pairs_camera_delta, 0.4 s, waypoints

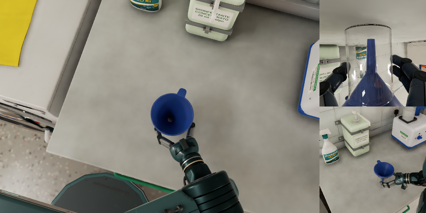R 30 47 930, -39 -73 56, -91 40 -11, 63, tips 0 -43 122, 10 34 123, -10 34 123. Camera 1875, 1 -24 -97

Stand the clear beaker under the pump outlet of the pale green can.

position x=+25 y=-59 z=-4 rotation rx=-0.2 ry=+1.8 rz=+7.8 grip=-15 thumb thumb_x=+0 thumb_y=+16 thumb_z=-1 index index_x=+0 index_y=-13 index_z=-1 middle middle_x=+0 middle_y=-14 middle_z=-1
